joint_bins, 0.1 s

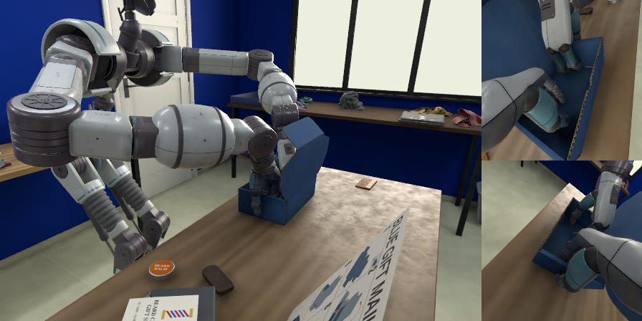R joints 92 56 -78 101 90 -60 -34, 679 -227 30, -4 -16 -99, 27 95 -17, 28, tips 22 36 152, 30 84 154, 6 85 154. L joints 115 26 -109 94 82 -42 12, 717 -68 27, -8 12 -99, -49 86 15, 30, tips 22 -33 153, 30 -84 155, 5 -83 155. Torso joints 440. Base. Camera 853 -1024 461, -27 90 -33, 96 29 1

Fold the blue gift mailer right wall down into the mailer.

124 130 132 127 137 134 120 53 128 129 128 128 126 128 128 128 128 128 128 128 128 128 128 128 78 128 128 128 127 129 128 128 128 128 128 128 128 128
